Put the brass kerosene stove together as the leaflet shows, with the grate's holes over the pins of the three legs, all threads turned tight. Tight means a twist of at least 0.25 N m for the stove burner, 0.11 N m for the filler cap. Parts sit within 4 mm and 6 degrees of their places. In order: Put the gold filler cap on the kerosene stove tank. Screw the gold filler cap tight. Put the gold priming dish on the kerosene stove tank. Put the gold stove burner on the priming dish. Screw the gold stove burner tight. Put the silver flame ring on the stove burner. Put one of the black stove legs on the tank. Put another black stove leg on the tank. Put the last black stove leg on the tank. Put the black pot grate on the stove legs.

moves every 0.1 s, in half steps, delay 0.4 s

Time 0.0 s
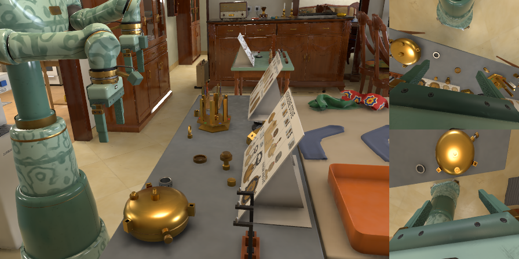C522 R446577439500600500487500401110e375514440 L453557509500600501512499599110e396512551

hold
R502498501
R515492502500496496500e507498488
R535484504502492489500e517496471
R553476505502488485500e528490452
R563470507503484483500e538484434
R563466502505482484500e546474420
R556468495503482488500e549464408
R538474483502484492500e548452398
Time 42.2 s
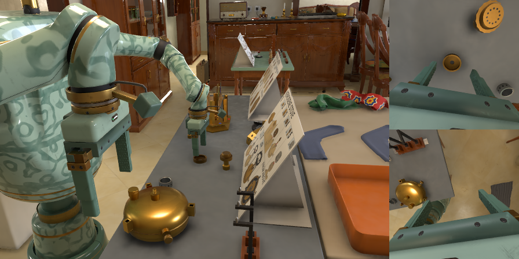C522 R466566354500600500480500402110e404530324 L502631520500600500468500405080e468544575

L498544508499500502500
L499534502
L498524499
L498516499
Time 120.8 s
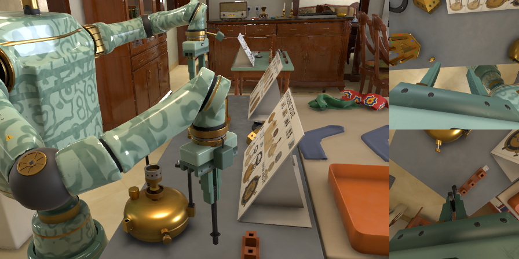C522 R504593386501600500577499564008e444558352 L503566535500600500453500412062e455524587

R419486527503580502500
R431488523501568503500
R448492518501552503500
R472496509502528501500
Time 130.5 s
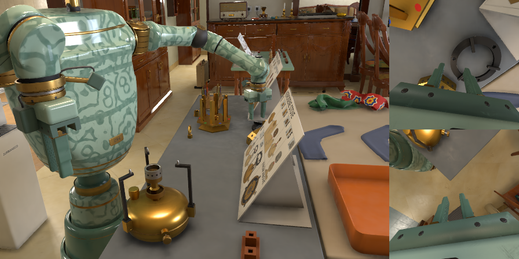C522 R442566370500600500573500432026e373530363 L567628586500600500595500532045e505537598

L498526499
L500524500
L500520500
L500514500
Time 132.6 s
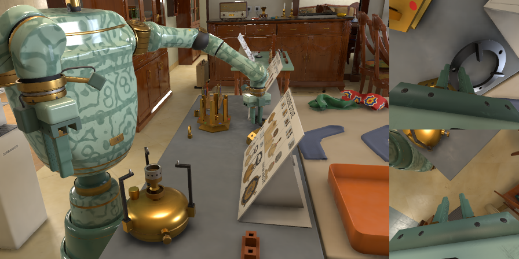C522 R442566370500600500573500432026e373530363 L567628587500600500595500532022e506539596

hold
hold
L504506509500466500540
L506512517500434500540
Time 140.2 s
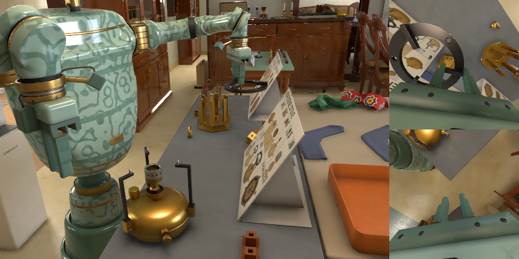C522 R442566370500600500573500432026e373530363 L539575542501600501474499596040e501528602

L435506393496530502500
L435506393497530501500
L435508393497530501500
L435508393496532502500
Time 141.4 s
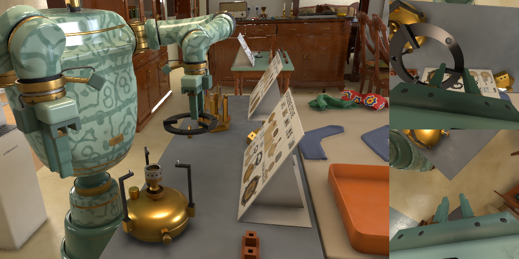C522 R442566370500600500573500432026e373530363 L500582475501600501539498592040e527522540

L454502424496522500500
L467500446496516500500e474520450
L479498472496508502500e486518476
Le497508494
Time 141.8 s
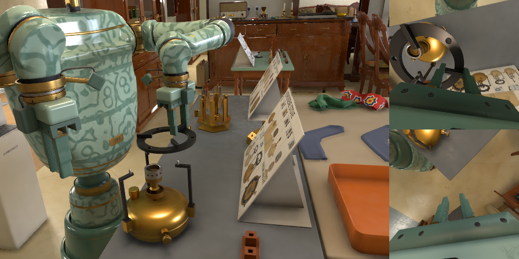C522 R442566370500600500573500432026e373530363 L487585452500600501559499581040e521525515

hold
hold
L498496499
L500500500
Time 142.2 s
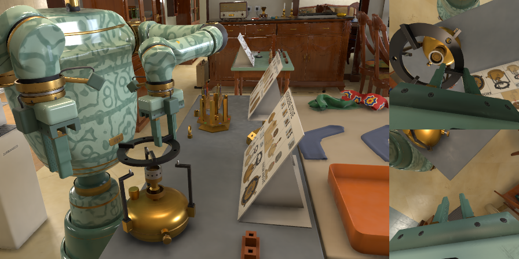C522 R442566370500600500573500432026e373530363 L480586440501600501568499573040e515528503

L502504501496502502500
L503506502
L502506504498500503500
L502506504
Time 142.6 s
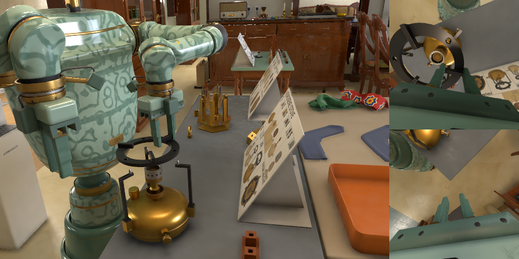C522 R442566370500600500573500432026e373530363 L480586440501600500568499573040e515528503

L503506502
L502506501
L502506501
L499506502
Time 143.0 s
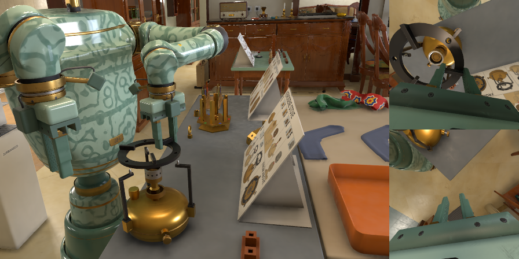C522 R442566370500600500573500432026e373530363 L481588440500600499569501573040e516530504

L499506502
L497506501
L498506499
L500506500
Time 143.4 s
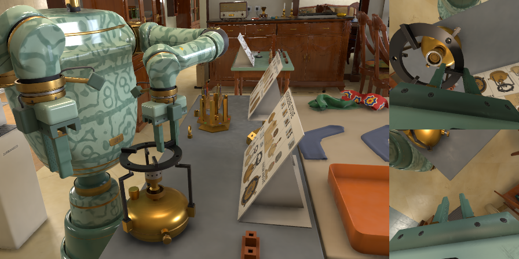C522 R442566370500600500573500432026e373530363 L482590441500600500568501573040e516532504

L499506502
L499506502
L497506501
L497508501
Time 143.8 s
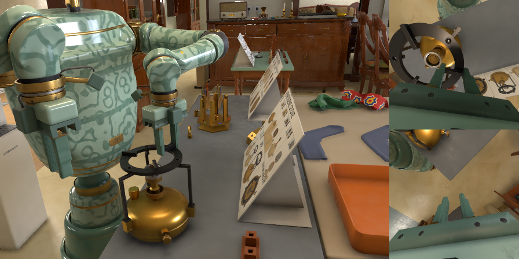C522 R442566370500600500573500432026e373530363 L482593441499600500568501573040e516534504

L500496500
hold
hold
hold
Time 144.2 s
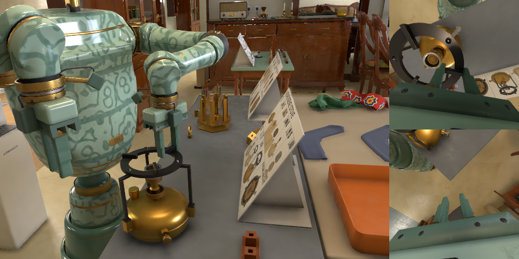C522 R442566370500600500573500432026e373530363 L482594441499600499568501573040e516535504

hold
hold
L499496502
L499500502500500500516
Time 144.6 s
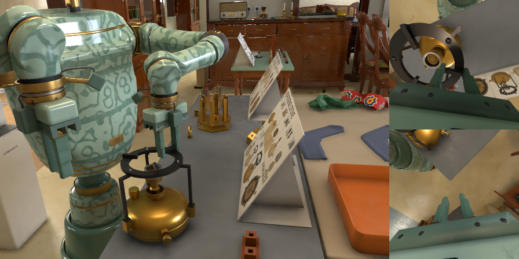C522 R442566370500600500573500432026e373530363 L482594441499600500568501573040e516534504

hold
hold
hold
L499490502
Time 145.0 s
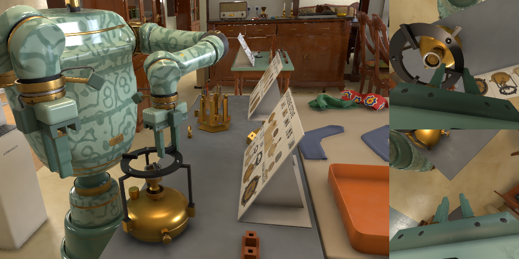C522 R442566370500600500573500432026e373530363 L482594441499600500568501573040e516534504

L499466502
L498438496500500500540
L496416484500500500540
L494406466500500500540
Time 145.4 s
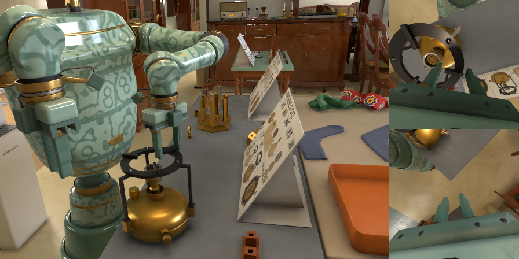C522 R442566370500600500573500432026e373530363 L482594441500600500568501573056e516534504

L492408447501500498519e466444459
L491418439
L492438449
L494460466
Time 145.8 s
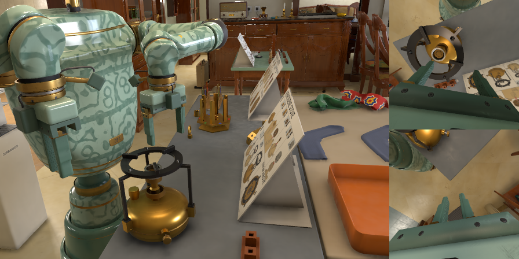C522 R442566370500600500573500432026e373530363 L481580438499600499568501573096e516525503

L496482486
hold
hold
hold
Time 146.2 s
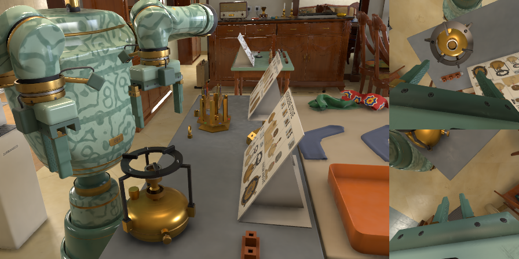C522 R442566369500600500573500432026e373530363 L480564427500600500568500573110e508515494

hold
hold
hold
hold
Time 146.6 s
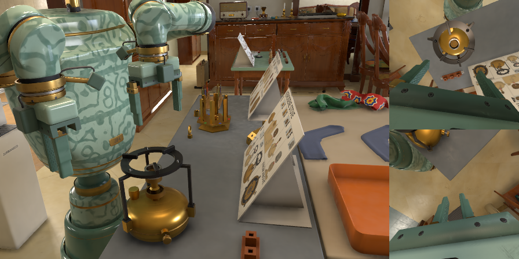C522 R442566370500600500573500432026e373530363 L480563426500600500568500573110e506513493

hold
L500498500
hold
hold
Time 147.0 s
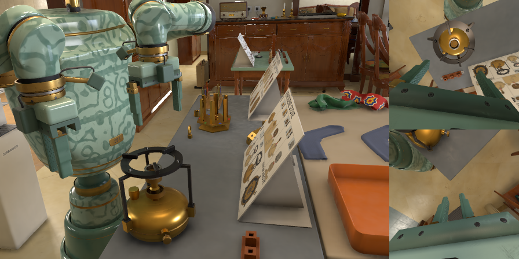C522 R442566370500600500573500432026e373530363 L480563426500600500568500573110e506513493

hold
hold
hold
hold
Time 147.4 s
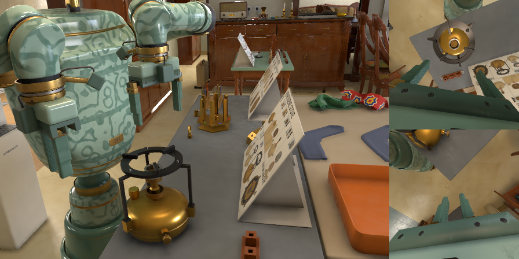C522 R442566370500600500573500432026e373530363 L480563426500600500568500573110e506513493

done
